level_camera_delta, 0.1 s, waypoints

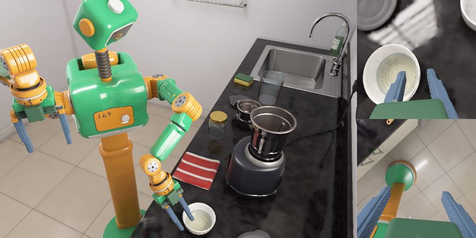R -321 486 524, 0 100 0, -94 0 -34, 80. L 24 799 503, 46 85 -26, -75 21 -62, 32. Camera 855, 0 62 79, 100 0 0

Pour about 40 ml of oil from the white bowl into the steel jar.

R500500501 L506511496500500500500
